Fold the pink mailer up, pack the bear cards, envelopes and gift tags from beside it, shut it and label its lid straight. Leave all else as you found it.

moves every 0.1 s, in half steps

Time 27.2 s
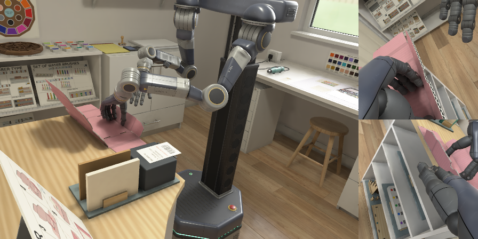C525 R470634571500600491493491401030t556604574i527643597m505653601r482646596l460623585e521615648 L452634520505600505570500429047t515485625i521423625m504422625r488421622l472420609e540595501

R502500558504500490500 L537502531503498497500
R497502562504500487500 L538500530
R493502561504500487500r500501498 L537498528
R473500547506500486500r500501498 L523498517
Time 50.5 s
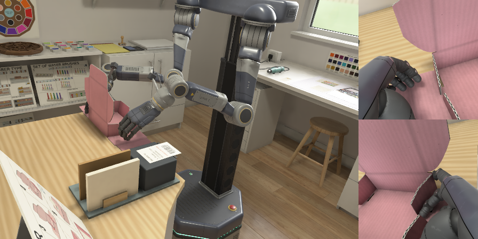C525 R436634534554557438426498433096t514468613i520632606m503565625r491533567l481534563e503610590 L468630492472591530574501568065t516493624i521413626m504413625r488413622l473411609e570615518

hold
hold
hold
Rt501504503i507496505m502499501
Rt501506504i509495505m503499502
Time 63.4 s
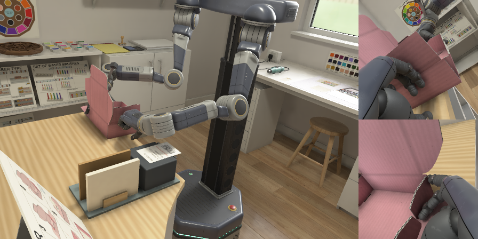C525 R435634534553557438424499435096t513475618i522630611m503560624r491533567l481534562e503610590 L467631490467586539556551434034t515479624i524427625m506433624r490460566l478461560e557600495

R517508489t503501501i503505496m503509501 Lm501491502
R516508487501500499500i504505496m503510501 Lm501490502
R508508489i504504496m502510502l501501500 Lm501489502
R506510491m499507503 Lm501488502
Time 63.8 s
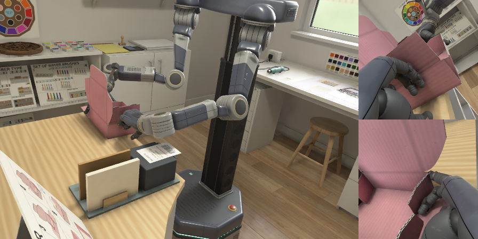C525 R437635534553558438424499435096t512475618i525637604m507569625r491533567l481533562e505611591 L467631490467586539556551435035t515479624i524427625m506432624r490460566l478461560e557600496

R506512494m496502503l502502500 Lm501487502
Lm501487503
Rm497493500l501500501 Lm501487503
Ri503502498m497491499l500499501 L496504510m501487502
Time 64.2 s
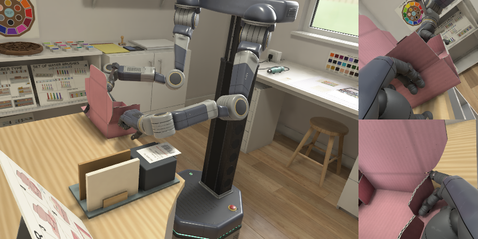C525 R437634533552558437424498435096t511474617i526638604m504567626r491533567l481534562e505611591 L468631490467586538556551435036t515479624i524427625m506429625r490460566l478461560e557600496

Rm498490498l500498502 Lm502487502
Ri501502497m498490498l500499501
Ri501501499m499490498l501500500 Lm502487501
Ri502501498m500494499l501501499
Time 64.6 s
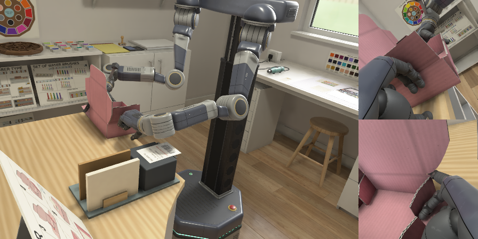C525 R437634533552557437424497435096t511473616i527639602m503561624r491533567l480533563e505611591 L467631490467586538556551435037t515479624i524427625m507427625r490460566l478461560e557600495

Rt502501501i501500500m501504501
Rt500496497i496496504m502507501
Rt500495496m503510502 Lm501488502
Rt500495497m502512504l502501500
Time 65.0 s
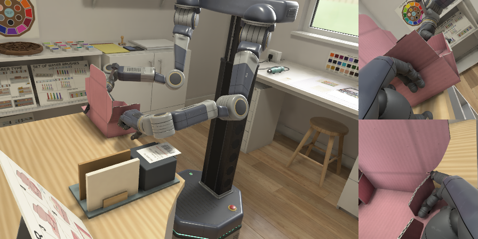C525 R437635533552558437424498435096t510468613i525637604m506565624r491533567l480533562e505611591 L467631490467586539556551435038t515479624i524427625m507426626r490460566l478461560e557600495

Rt501499500m500512504
Rt502502501m496508503l502501500 Lm500490501
Rt503501501m496505503
Rt502501501m496501502l501500500 Lm500491501
hold
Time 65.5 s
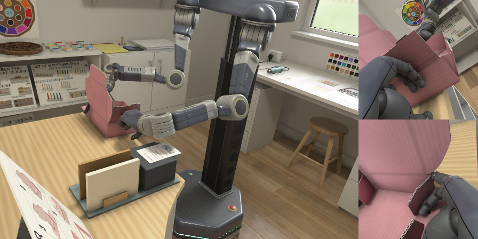C525 R437634533552558437424498435096t509469613i523637604m504567626r491533567l481534562e505611591 L468631490467586539556551434038t515479624i524427625m507426626r490460566l478461560e557600495

Rt502501501m499495500l500499500 Lm500491501
Rm499494499l499499500 Lm500491501
Rt502502502m499493499
Rm499492498l501500500 Lm500492501
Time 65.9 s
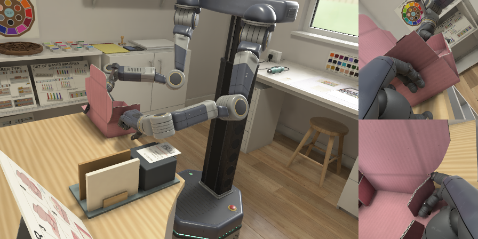C525 R436634533552557436424497436096t509469613i523636605m504566625r491533567l480533562e505611591 L467631490467586539556551434038t515479624i524427625m506426625r490460566l478461560e557600496

Rt503503502m499492498
Rm499491498
hold
Rt502501501m500505501l501501500
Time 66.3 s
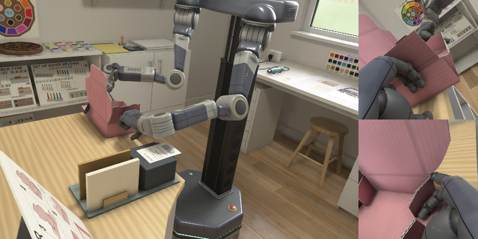C525 R436635533552557436424498436096t509468613i523636605m504561625r491533567l480533562e505611591 L467631490467586539556551434037t515479624i524427625m506426625r490460566l478461560e557600496

R508516500504500496500t502502503m500508502l502501501
R507516499504506496500t503504503m500511502l502502501e513500499 Lm500492501
R508514497503508497500m499512503
R507514493503510497500t504496498m498511503 Lm501493501
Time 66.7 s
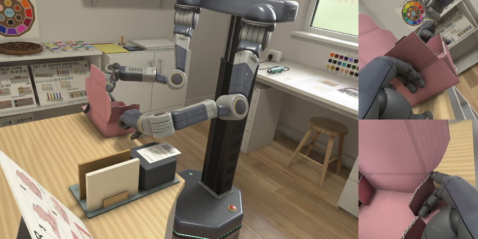C525 R437635533550558435421498438096t508471614i523637604m505566624r491533567l481535562e507611591 L467631490467586538556551434037t515479624i524427625m505426625r490460566l478461560e557599496

R507514496501508496500t507496498m497508503l501500501 L500500506
L504494501m502493501
L507484499
Rt506502502m500499501l500499499 L507472499500498500500
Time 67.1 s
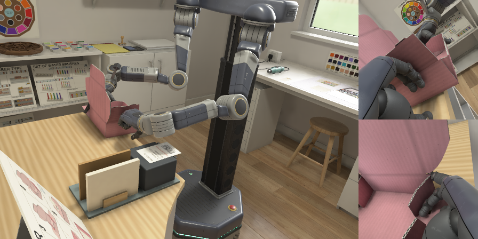C525 R437635533548557434420498440096t509467612i523637605m504566624r491533568l481534563e509612592 L468630490468587538556550434038t515479624i524427625m506424626r490460566l478461560e557599495

R506516497503502497500t506504503m500498502l500498499 L504466499500496500500m501496501
Rt506505504m500496501l499498499 L501466501500496500500
Rt505507505m499495501 L500474503m500498501
Rt504507505m498496501l501500501 L501488501m500499500
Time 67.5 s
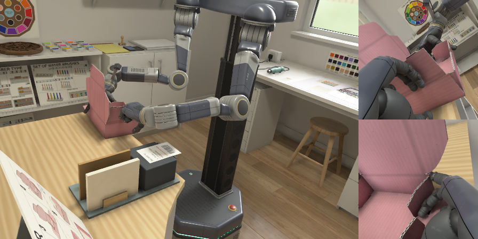C525 R437635533547557433419498441096t511469613i524635606m505564625r491533567l480532561e509612592 L468623490467586538558550436039t515479624i524427625m507423626r490460566l478461560e559600495

R507514499t503507505m497497501l502501501 L501496501
Lm500500499
Lm500501500
Rt501494496m500501498l501501500
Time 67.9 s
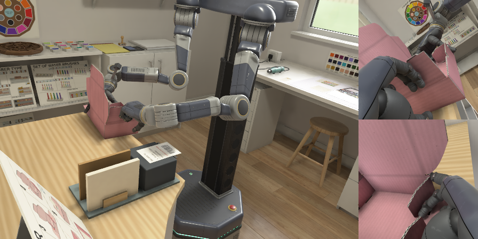C525 R437634533547557433419498441096t511474617i523635606m504564626r491533567l481533562e509612592 L468622490467586538558550436038t515479624i524427625m507425626r490460566l478461560e559600495

Rm500503498 L499500501m500501500
Rm500503498 L486496503499504501500
Rl501501501 L472490509499510501500m499501499
Rt501501501m499502502l500502502 L468488521504514504500
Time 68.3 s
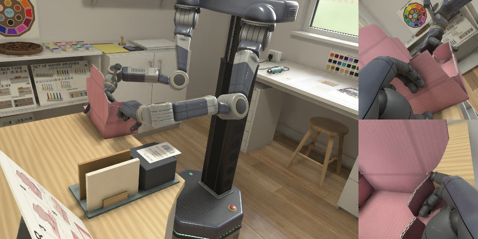C525 R437635532547558433419498441096t511467612i523636605m505565623r491533567l481533562e509612592 L466622490468586539555551433037t515479624i524427625m507428625r490460566l478461560e555597494

Rm499499502 L469490534510514507500
L476502533511512508500m500498501
Rt500502501m499498502l501499500 L482516527509510506500i500494501
Rt500502502m499496502l502498499 L487526521497506497500i500493502e487492499
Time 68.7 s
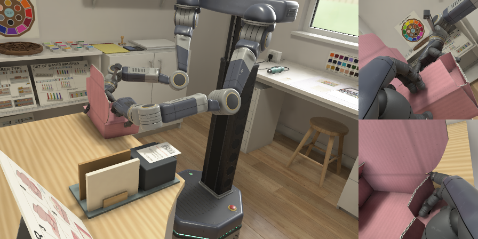C525 R437635533547558433419498442096t510468613i523636606m504565624r491533567l480535563e509612592 L460621496467581548546558433036t515479624i523430625m506427625r490460566l478461560e548594494

Rt500503502m499495501l502497499 L492526514486502492500
Rt500503502i500499501m498496502l502498499 L499516507i500499500
Rt500499499i499498501m498497501 L500508503496500496500i500502499
Rt501497498i498498502m498499501l501501500
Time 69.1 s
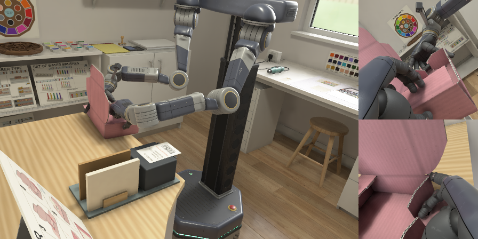C525 R437634533547557433419498441096t510470614i523634607m504563626r491532567l481532562e509612592 L459625498471585543547552429038t515479624i523426625m506426625r490460566l478461560e548594494

Rt501498499m500502499l500502501
Rm501504499
Ri499498501m501505499l500502501
Rm500505500l500502501
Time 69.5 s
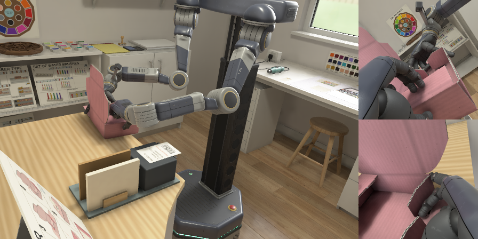C525 R437635533547558433419498441096t511470614i522634607m505565624r491533567l481534562e509612592 L459625498471585543547552429038t515479624i523427625m506426625r490460566l478461560e548594494

Rt501503502m499505502 Lm501500501
R504512499501500496500t502509505m498502502l501501502
Rt503513507m497497502l502500502
Rt504516508m497494501 Lm500501500
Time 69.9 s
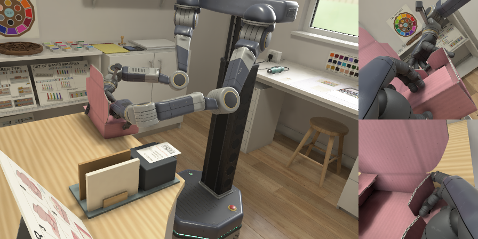C525 R437635533547558433419498441096t510472615i521633608m504566624r491533568l481535563e509612592 L459625498471586543547552429038t515479624i523427625m507426626r490460566l478461560e548594494

Rt504514507i500499502m498493501l503499501
Rt505511506i501498503m498493501l502498500
Rl501498499 Lm500502499
Rt504511505i500498501m499495500l500498498
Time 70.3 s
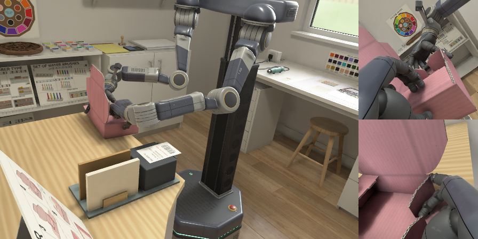C525 R437634533547557433419498441096t511477618i520634607m503564626r491532568l481533563e509612592 L459625498472586543547552429038t515479624i523427625m507426626r490460566l478461560e548594494

hold
Lm500503500
hold
hold
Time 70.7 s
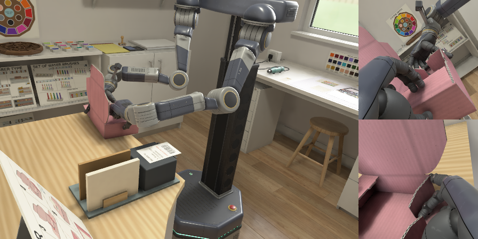C525 R437634533547557433419498441096t511476618i520634607m503561626r491532567l481531561e509612592 L459625498472586543547552429038t515479624i523427625m507426626r490460566l478461560e548594494

Lm499503499
hold
L500504500492500497500t500495500i500504500m500502499
L494512506470498487500m500501500
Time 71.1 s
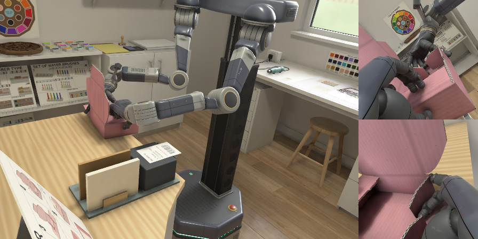C525 R437634533547557433419498441096t511476618i520634607m503561626r491532567l481531561e509612592 L459626498474589538549547426034t515477624i524428625m506426625r490460566l478461560e548594493

L493518510449498478500t500495500i500501500m500501500
L493522510439498473500t500499500
L493522510441496475500t500494499i500502500m500503499r500500498l501500499
L496520507448494479500l501500498
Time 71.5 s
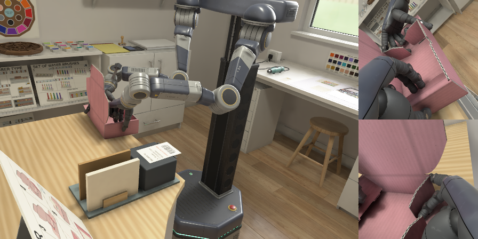C525 R437634533547557433419498441096t511476618i520634607m503561626r491532567l481531561e509612592 L458630499491600496555501417029t515473624i524430625m506429625r490460565l479461559e548592492

L500516503458494486500i500504500m500503500r500500497
L503510500470496493500t500494499i500504500m500503500l500499498
L504506499482498499500t501494499i500504500m500503500r500499498e506496494
L503502497493500501500t501493498i499504499m500504499l500500499
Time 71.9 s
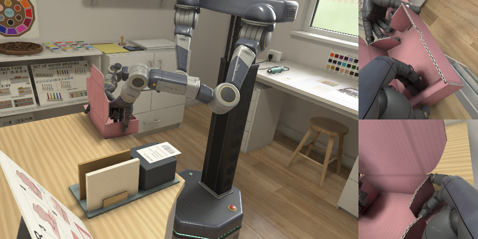C525 R437634533547557433419498441096t511476618i520634607m503561626r491532567l481531561e509612592 L459632498496597476557482420022t515469624i524433625m506432625r490459563l479460557e547591491

L504500496503502503500t501491498i499505499m500504499r500499498l500500499
L504500496507502504500t501491498i499506499m500504499l500500499
L504500496507500504500t501491498i499507499m500505499
L504500496509502506500t502490497i499508498m500506498l500500499
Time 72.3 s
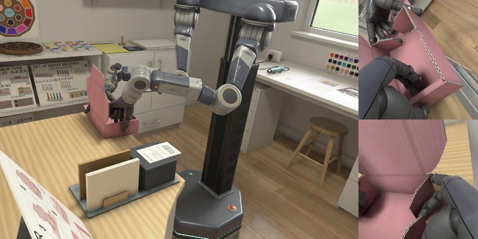C525 R437634533547557433419498441096t511476618i520634607m503561625r491532567l481531561e509612592 L459632498492598480557488419020t515467623i523433625m506433625r490459561l479460556e549592491

L504498493510502507500t502489497i499510498m500507498r500500499
L503498494511502508500t502488496i499510497m499508497
L503498497510502507500t502487496i499511497l500499499
Lt502486496i499511497m500508498r500500499
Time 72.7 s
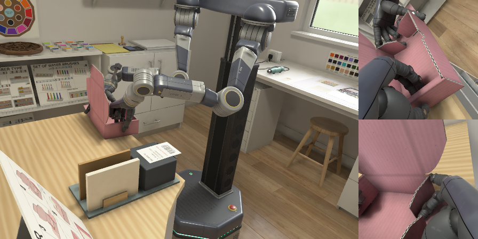C525 R437634533547557433419498441096t511476618i520634607m503560625r491532567l481531561e509612592 L459631497487598487556497417017t515466623i523434625m506434624r490459560l478460555e551593492

Lt502485495i499511497m500508497
Lt503484495i499512497m500509497r499499499l501500499
Lt503482494i498513496m499510496
L503500500501500501500t503481493r500499499
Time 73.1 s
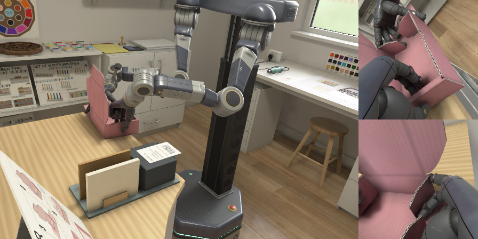C525 R437634533547557433419498441096t511476618i520634607m503560625r491532567l481531561e509612592 L459631497487598488556497417016t515466623i523435625m506435624r490458559l479459554e551593492

L503500500506502503500t503479493i498514496m500510496r500500499l500500499
L501500499506502503500t503478492m500511496
hold
Lt503477491i498515495m499512495r500499499
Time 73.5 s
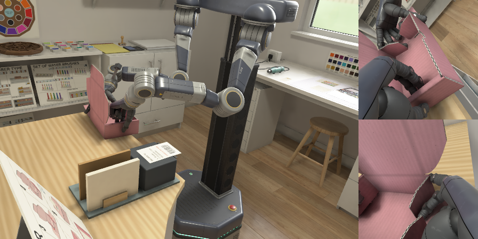C525 R437634533547557433419498441096t511476618i520634607m503560625r491532567l481531561e509612592 L459631497485598491555500417015t515466623i523435626m506436625r490458558l478459553e552594492

Lt504476490i498516494l500499499
hold
Lt504474489i498517494m500513494r500500499
hold
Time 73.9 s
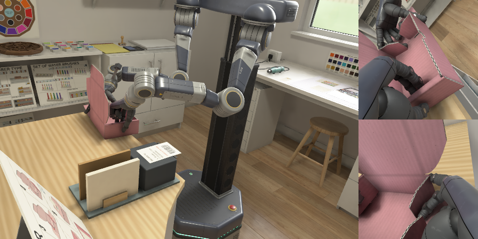C525 R437634533547557433419498441096t511476618i520634607m503560625r491532567l481531561e509612592 L459631497485598491555500417014t515465623i523436625m506436624r490457557l478458552e552594492

Lt504472488m500514494r500500499l500500499
L501500501504500501500
L503500500507500504500
hold
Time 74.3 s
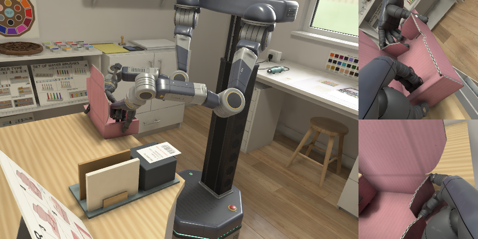C525 R437634533547557433419498441096t511476618i520634607m503560625r491532567l481531561e509612592 L460631496483598493556504417011t515464623i523438625m507438624r490457557l478458551e553595492

L501500501501502501500
hold
L499498504t504473488i498515494m499512494r500499499
hold
hold
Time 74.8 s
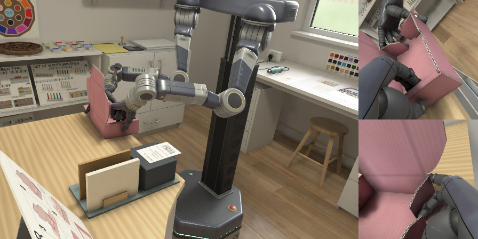C525 R437634533547557433419498441096t511476618i520634607m503560625r491532567l481531561e509612592 L460632496483598494555504417004t515461623i522442624m507441623r490457556l478458551e553595492

R503502506504498496500i500495504m501502500l501502500 L500498503499500496500
R500490514t502506503 L503500497499500493500t503481492i499510497m499507497
R489488525503498497500i500495504m501502500 L501506496501500493500t503486495i500508498m499506498
R482494535i501499501m500502500l501501501 L501512499507500490500t503490497i500506498m499504499
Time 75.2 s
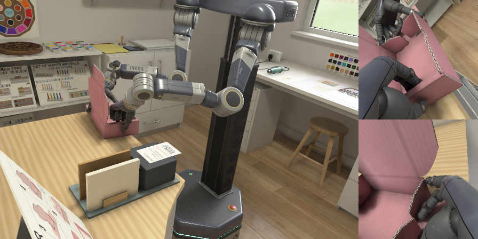C525 R435633537549558434420500440096t513481620i520627613m504562625r491533567l481533561e508612592 L460632495488599495555502417004t515461623i523442624m506441623r490457556l478458551e551593491

R487512524i500502499m500502500 L500520500511500489500t502493498i500505498m500503499
R494526506m500502500 L500528500513500487500t502494498i499504498
R499520499m500502500 L500534500510500487500t502495498i499502499m500502499
Rm499504501 L501540499507500490500t501493498i500501500m500500501
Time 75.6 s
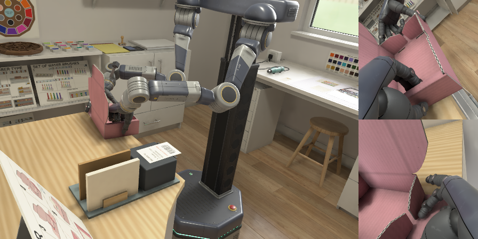C525 R435635539549557434420499440096t513482621i520629611m505563624r491533567l481533562e506611592 L460633496494600502555505417006t514464623i523443624m506442623r490456554l478458551e547590491

Rl500501501 L503542497
Rm499504501 L504542496503498492500t502492498i500500501
Rm499503501l501501502 Lt502493498
hold
Rm499502501 Lt501493498
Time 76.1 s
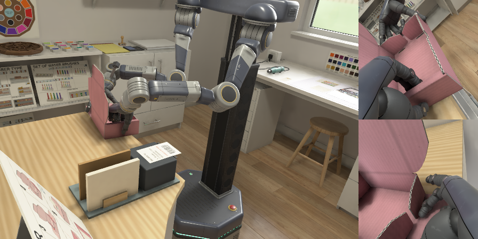C525 R435635539549558434420499440096t513482621i520629611m505564624r491533568l481534563e506611592 L460633496493600502555505416007t515464624i523443625m506441624r490457554l478458551e546590491

Rm499501501l501500501 Li500500499m500499500
Rm498502502 L504538496
Rm498502503 L503522497499502496500t501500499i500495500m500495500r499500503l501500501
Rm497502503 L503506497494506500500t501511501i501486502m500488502r500503508l501501503
L500500500496504499500t500519501i501482501m500484501l501503506
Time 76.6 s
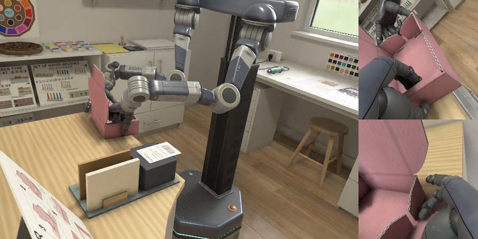C525 R434635538549557434420499440096t513482621i520629611m504560624r491533568l481534563e506612592 L460633495492600499552503415023t515470624i524433625m506432625r490459558l478459553e547591491

Rm497508503 L500494503494500494500t500518501i500486501m500487501r500502509l501502506
Rm497512504 L501476504493500493500i500493500r500501507
Rm498514504 L499454504494500494500t500504500r500500506
Rm500514504 L497438503r500500502l500500502e490472482
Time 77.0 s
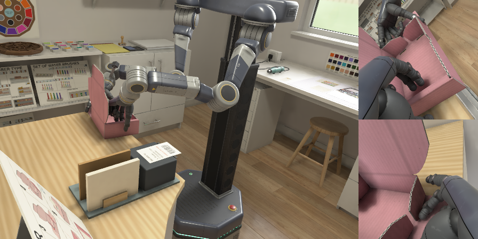C525 R434635538549557434420499440096t513482621i520629611m503562624r491533568l481534563e506612592 L460626496495600494552497415047t515484624i524423626m506422626r490460567l479461558e546588490

Rm501514504 L496438507e489472483
Rm501514504 L479458527504500499500r500500499e476478499
L461488548508500497500
Rm499511503 L462532552
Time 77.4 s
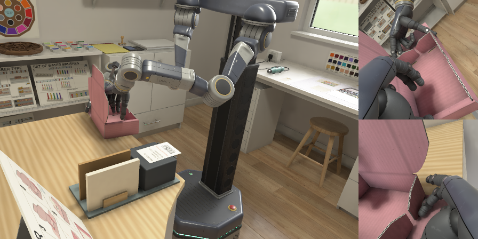C525 R434635538549558435420499440096t513482621i520629611m505566624r491533568l481534563e506612592 L454619503497600498552500415047t515484624i524422626m506422626r490460567l479461560e541584490

R501508504m497509503 L472566545
R503492514501506499500m496507503 L486574526
R502472527501510499500m496503503 L496566507500500500500
R502464544499516499500m497497501e520508514 L501552501
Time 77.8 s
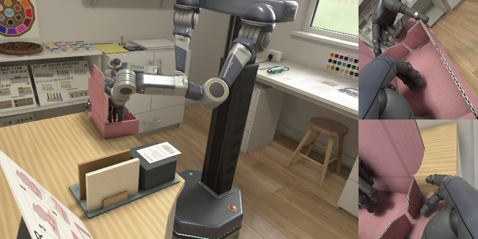C525 R434631542546558432417500444096t513482621i520629611m501571628r491533568l481534563e508613594 L451635507498600498552500415047t515484624i524422626m506422626r490460567l479461560e538588495

R504470555499518499500m501494499 L503534503
R506482537500512500500m503495498 L506518503
R501494513 L506518500
hold
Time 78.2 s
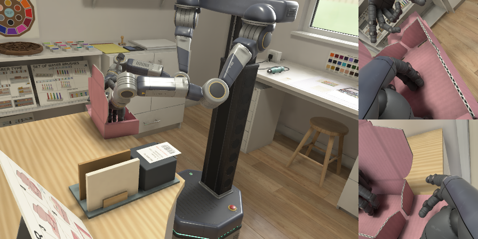C525 R435628549540558429413500451096t513482621i520629611m504565626r491533568l481534563e512614598 L451636507496600498552501415047t514485624i523423625m506422626r490460567l479461560e538589496

Lt501499500i501498500
hold
hold
R500512472500490500500 L506490500t500492501i500508501m500509500
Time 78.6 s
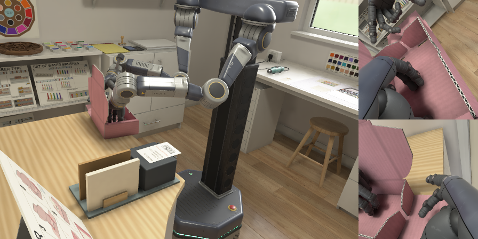C525 R435628548541558430414500450096t513482621i520629611m504565626r491533568l481534563e511614598 L451636507497600498552500415046t515484624i524423625m506422625r490460567l479461560e538589496

R500526446500484500500 L507460499t500488501i500511501m500512500
R505534452500488500500 L506422489t500499500i500502500m500502500e501474476
R513538473 L515406479501500501500t501485496i499507498m500507497r500500498l500500498e504466470
R513524490 L534428463506500503500t500496500i500504500m500503500r500500499l501500500e518480473
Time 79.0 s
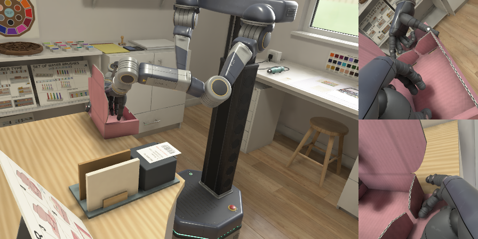C525 R435635539546557432417499443096t513482621i520629611m505564624r491533568l481534563e509613594 L453620504496600499552501415023t515471623i523433625m506433624r490460566l478461559e539585491

L542464452507502504500t501490498i499506499m500505499r500500499l500500499e530498479
Rm499502502 L534500455506502503500t502483494i499510497m500509497r500500497l500499498e524506487
Rm498502502 L518522470503500500500t500503501i500499501m500500501r500500501l500500501
Rm497503503 L507544487i501496502m500497502
